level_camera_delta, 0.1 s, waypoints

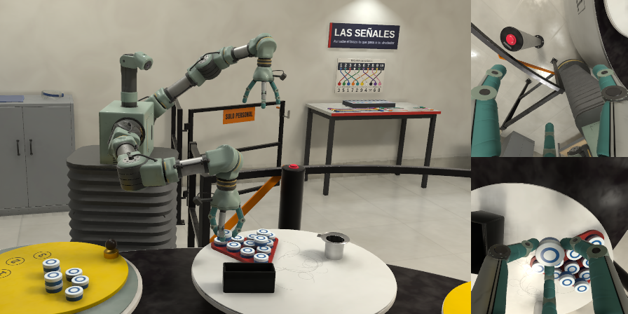R -7 645 1495, 0 100 0, 19 0 98, 40, tips 0 -28 146, 25 14 146, -25 14 146. L 125 337 2171, 0 100 0, 2 0 -100, 142, tips 0 82 147, 71 -41 147, -71 -41 147. Base. Camera 837, 1 26 97, 100 -4 0

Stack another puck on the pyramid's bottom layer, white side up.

R577511527500499500485t500510496i486492494m514492494 L499500500500500500500 B499500500
